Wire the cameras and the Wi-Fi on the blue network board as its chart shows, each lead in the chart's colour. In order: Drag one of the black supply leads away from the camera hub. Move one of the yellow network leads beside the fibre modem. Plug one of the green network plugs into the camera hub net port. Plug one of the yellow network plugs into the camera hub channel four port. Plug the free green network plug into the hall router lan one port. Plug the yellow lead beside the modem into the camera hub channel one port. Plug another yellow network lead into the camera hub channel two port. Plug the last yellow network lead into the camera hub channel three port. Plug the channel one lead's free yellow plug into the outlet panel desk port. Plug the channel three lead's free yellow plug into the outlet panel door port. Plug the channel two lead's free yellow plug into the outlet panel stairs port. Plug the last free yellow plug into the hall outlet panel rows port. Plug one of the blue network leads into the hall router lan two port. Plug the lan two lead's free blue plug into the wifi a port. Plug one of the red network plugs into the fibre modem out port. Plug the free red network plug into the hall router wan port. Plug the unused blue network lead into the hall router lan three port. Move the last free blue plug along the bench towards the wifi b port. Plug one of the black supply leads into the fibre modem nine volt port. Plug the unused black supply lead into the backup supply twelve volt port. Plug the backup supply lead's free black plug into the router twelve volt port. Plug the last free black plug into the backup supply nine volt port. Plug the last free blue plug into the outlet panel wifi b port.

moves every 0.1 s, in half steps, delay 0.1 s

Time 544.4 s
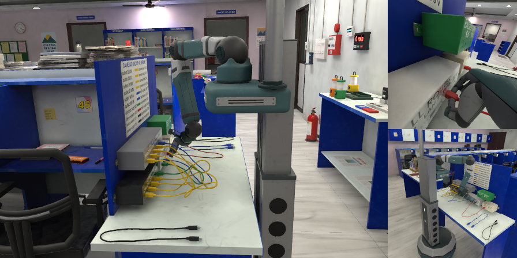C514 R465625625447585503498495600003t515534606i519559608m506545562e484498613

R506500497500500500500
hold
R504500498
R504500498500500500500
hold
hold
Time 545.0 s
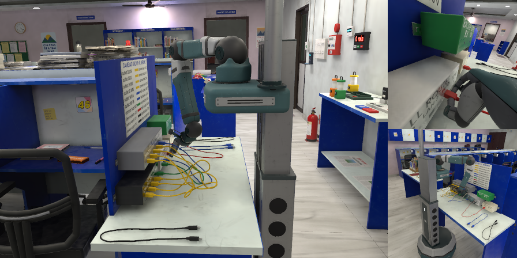C514 R465625625447585504499495600003t517534606i519559609m506545562e484498613

R500500500 B500500500
hold
hold
hold
R500500500
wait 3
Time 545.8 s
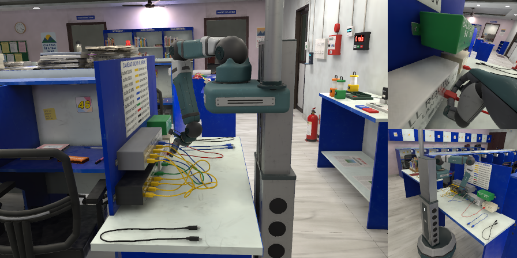C514 R466625625447585504499495600003t517534606i519559609m506545562e484498613

Rt502519490i503481488
Rt501509495i501490495
Rt500499500i501500500
Rt500497501i500502500
Rt500495501i500505500
Rt500494500i499507499m500499503
Rt501496499i499505499m500498507
Rt501500499i499502499m500498508
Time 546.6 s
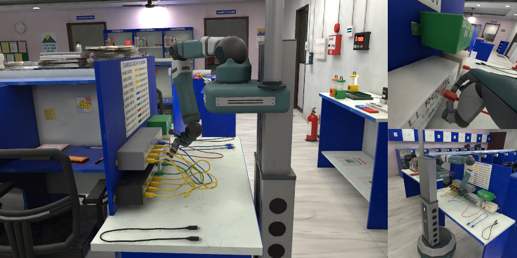C514 R466625625447585504499495600013t517527607i518565608m506544565e484498613

Rm500499507
R504494500m500500505
R510484497m500501504
R520472496500504498500
R532462495500506500500
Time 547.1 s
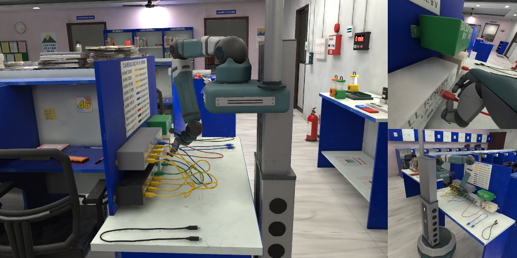C514 R467623625447585504499495600011t518529606i518565608m506543573e485497613

R544462496500510500500
R552464496500512500500
R548474496500510500500
R536482495500508500500
R520492496
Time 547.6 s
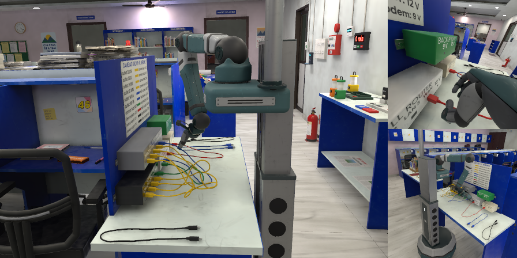C514 R479614624448585509509495599011t518529606i518565608m506544574e492489617

R508496499500502500500
hold
hold
R502500502t499499500i499501500
R513498511502502496500t499495500i499505500
R530494524503502490500
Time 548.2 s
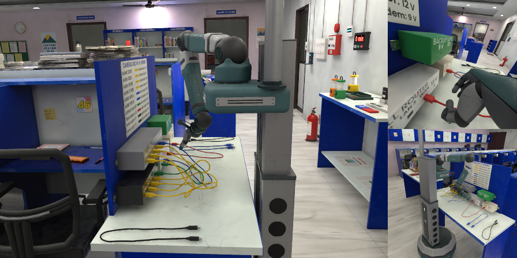C514 R481613625449586510510494599013t517527606i517567608m506544574e494489618

R558488541502504482500
R581486557502504474500i500501500
R596484570501504468500
R605486577501502466500
R611488579499500464500
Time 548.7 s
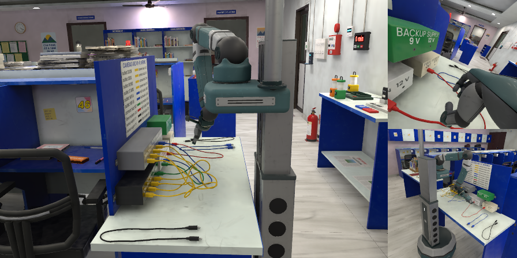C514 R501611640470595513511490599018t517524606i517570608m506544574e513478622

R613494579497498466500
R613502579493496466500
R611512579493494468500
R609524577491492469500
R607536573491490471500
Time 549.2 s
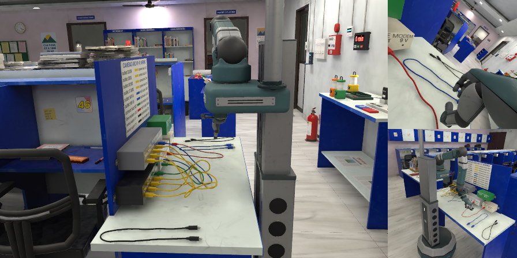C514 R530613660498600507504493600018t517524606i517570608m506544574e533474624

R596548566490488475500
R585552557492488479500
R564544541495492484500
R542530527497494490500
R521516512
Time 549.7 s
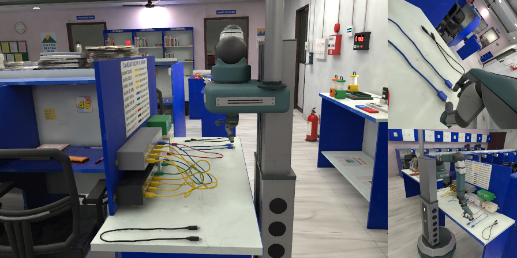C514 R549624672515599501495500600018t517524606i517570608m506544574e544485626

R508506503500498498500
hold
hold
hold
R490504505t500501500i500498499
R483510507500496500500t500506499i501493498m500500498
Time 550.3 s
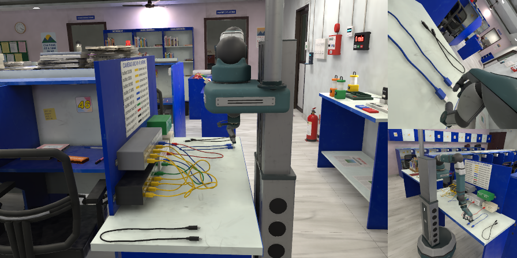C514 R549625673515599501494500600018t517524606i517570607m506544574e544486626

R479518510t500503499i500497499m499500500
R483526507500496500500t501508498i501493498m500500498
R488532503t500499500i500499500m500500501
R494532501t501503500i501495499m500500498
R498528500t500497502i499503502m500500502
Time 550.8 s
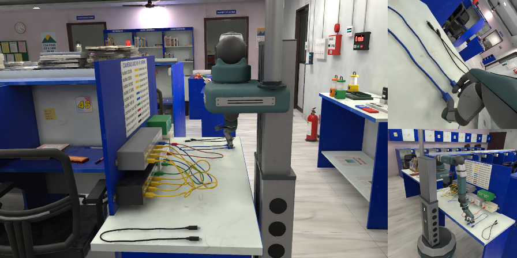C514 R546631675515599501491500600009t517529605i518564606m506544573e542491627

R500520500
R500510500m500500502
hold
Rt500499500
hold
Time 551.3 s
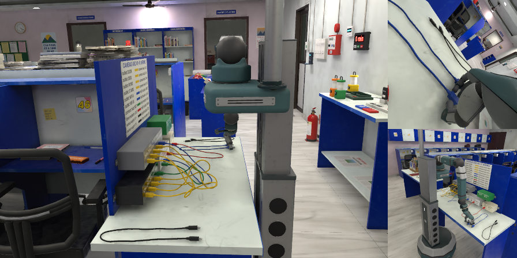C514 R546634675515599501491500600013t517527606i517566608m506544574e542496627

Rt500505500i500495500
hold
Ri501495500
Ri501495500
Rt500501500i501495500
Ri500499500
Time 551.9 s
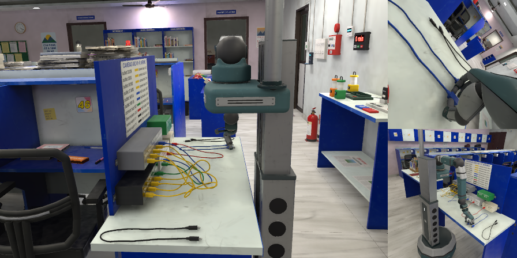C514 R546634675515599501491500600005t517532607i518560608m506544574e542496627

Rt501503497i501495497m500500499
Rt501510494i502490493m500500497
Rt502515491i503485490
Rt501514492i502486491m500500497
Rt502516492i503484491m500500497
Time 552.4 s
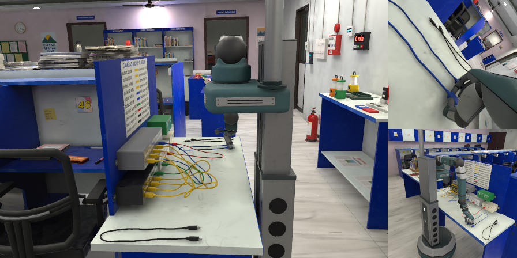C514 R546634675515599501491500600003t518533606i520559607m506544571e542496627

R500490500m500500497
R500478500m500500497
R500462500i503483490m500500497
R500452500
R500456500m500500497
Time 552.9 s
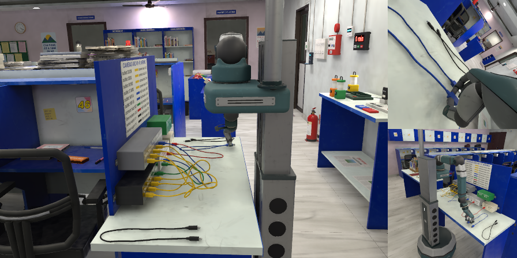C514 R546629675515599501491500600003t518533606i518559608m506544567e542492627

R500468500
R500484500
Rm500501498
hold
hold
R499490486502500500500
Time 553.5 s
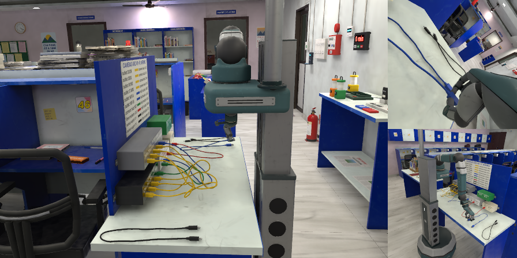C514 R546623675515599501491500600003t518533607i519559608m506545563e542485626

R497480468502502500500
R497468440504504502500
R497462418506506503500
R495466398508506503500
R495476388508508503500
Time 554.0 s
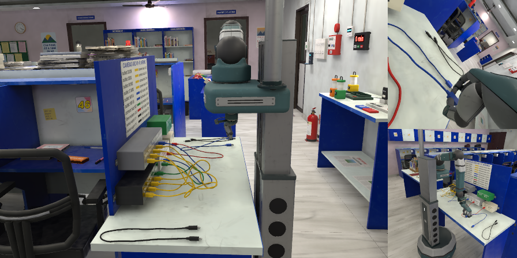C514 R545616661514599505494496600003t518533607i519559608m506545563e542476624

R494494382508508503500
R494510382508508503500
R494532386508510503500
R495548396508510503500
R497560416506508503500
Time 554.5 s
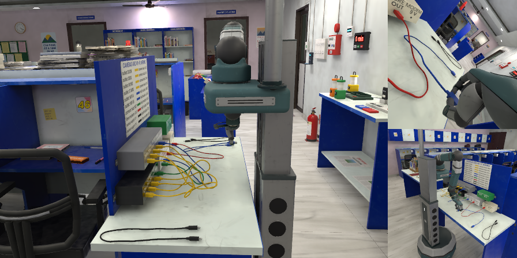C514 R543618632512599512502488599003t518533607i519558608m506545563e545488626

R497564440504504502500
R499558466502502500500
R501548484502502500500
R500530496
R500518500
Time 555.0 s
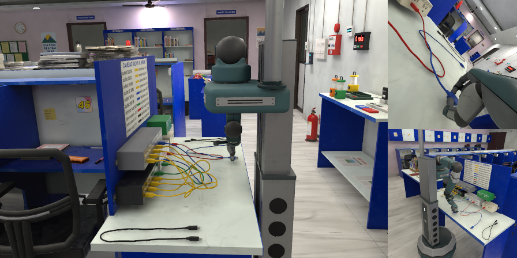C514 R543632621511598515505485599003t518533607i519558608m506545563e546507626

hold
R500502500
hold
hold
Rt500508496i501491495
Rt501500500i500499500
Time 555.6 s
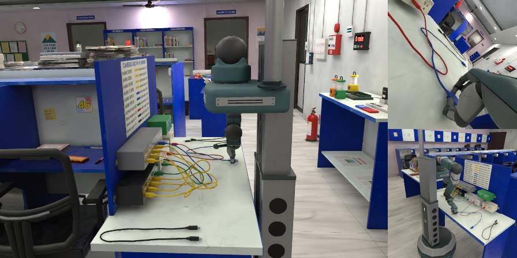C514 R543634621511598514505485599003t518533607i519559608m506545563e546508626

Rt500498500i500502500
Rt500495501i500504500
Rt498489499i499512499m500499503
Rt498490500i499511499m500500506
Rt499496499i499506499m500500506
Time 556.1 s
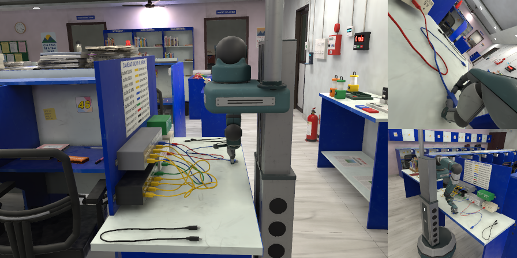C514 R543634621511598514505485599015t518525607i518567608m506544565e546508626

Rt500501500m500500506
Rm500499505
R500498500m500499504
R500492500
R500484500
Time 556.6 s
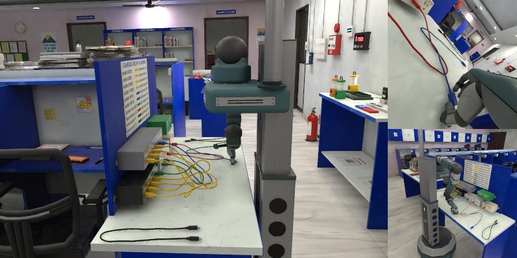C514 R543633621511598514505485599018t517524607i517570608m506543573e546507626

R504472498500502500500m500500501
R513460493500506500500
R521458490500508500500
R521470490500508500500
R517484493500506500500
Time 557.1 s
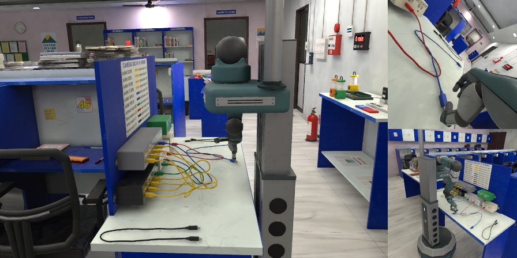C514 R546625620511598514509485598017t517524606i517570608m506543574e550500626

hold
R504498500
hold
hold
hold
R498492502490490495500
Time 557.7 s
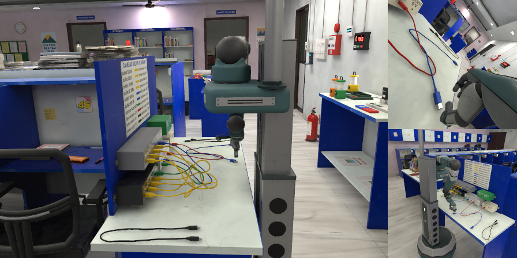C514 R547624619512598514511485598017t517524606i517570608m506543574e551499626

R499484506477480488500
R497472510458462481500
R495462512444444477500
R493454515434430476500
R493452517432424480500
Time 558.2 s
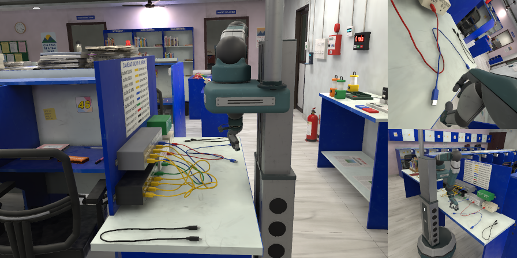C514 R547617621529594485474523594017t517524606i517570608m506543574e546473622

R492458521431420488500
R488466527431416494500
R485482533432414502500
R485496539434414508500
R487516535435416516500
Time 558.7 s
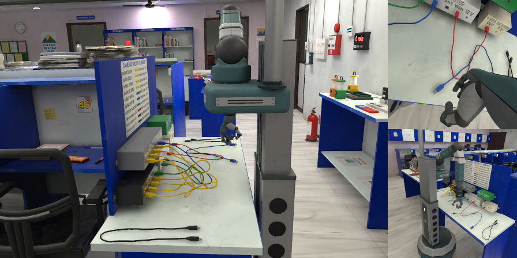C514 R546609627554577466427563527017t517524606i517570608m506543574e538466620

R490530527436418524500
R494542519436424531500
R495546512437430537500
R495548510439438543500
R495544508444446545500
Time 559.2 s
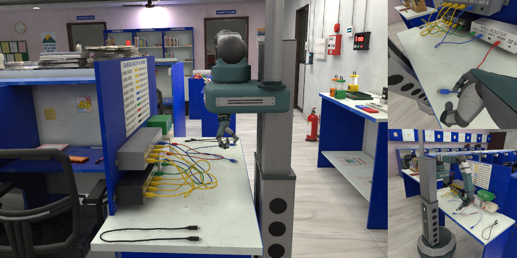C514 R544619632556573462422530445017t517524606i517570608m506543574e535496628

R494534504457462536500
R494522501470476525500
R496512500485488513500
hold
hold
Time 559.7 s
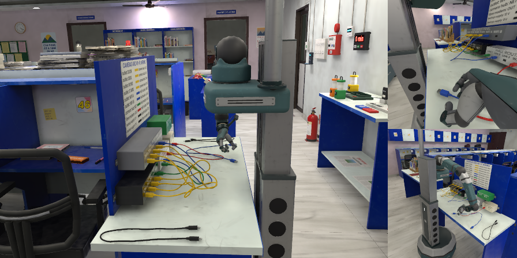C514 R543624633549575455433500426017t517524606i517570608m506543574e534516627

hold
hold
R499504484t500501500i500498500
R499508466t500505498i501495498m500500498
R500512450t500502499i500498499m500501500
R501518446t500506498i501495498m500500498
